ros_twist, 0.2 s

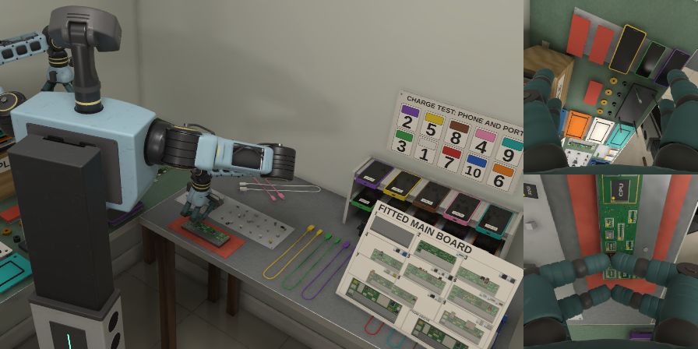R 344 -178 881, 3 8 -100, -94 35 0, 0, tips 19 -8 109, 19 8 109, -19 7 109, -19 -7 109. L 418 320 1177, 0 0 -100, 0 -100 0, 112, tips 19 66 131, 19 -66 131, -19 -66 131, -19 66 131. Base. Camera -1015 -670 1982, 83 18 -53, 25 -96 7

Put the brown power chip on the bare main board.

right_twist: {linear: {x: -0.001, y: 0.005, z: -0.045}, angular: {x: 0.00, y: 0.00, z: 0.00}}
right_gripper: {position: 0.000}
right_thumb: {thumb_x: 0.000, thumb_y: 0.000, thumb_z: 0.000}
right_index: {index_x: 0.000, index_y: 0.000, index_z: 0.000}
right_middle: {middle_x: 0.000, middle_y: 0.000, middle_z: 0.000}
right_ring: {ring_x: 0.000, ring_y: 0.000, ring_z: 0.000}
left_twist: {linear: {x: 0.000, y: 0.000, z: 0.000}, angular: {x: 0.00, y: 0.00, z: 0.00}}
left_gripper: {position: 0.112}
left_thumb: {thumb_x: 0.000, thumb_y: 0.000, thumb_z: 0.000}
left_index: {index_x: 0.000, index_y: 0.000, index_z: 0.000}
left_middle: {middle_x: 0.000, middle_y: 0.000, middle_z: 0.000}
left_ring: {ring_x: 0.000, ring_y: 0.000, ring_z: 0.000}
cmd_vel: {linear: {x: 0.000, y: 0.000}, angular: {z: 0.00}}
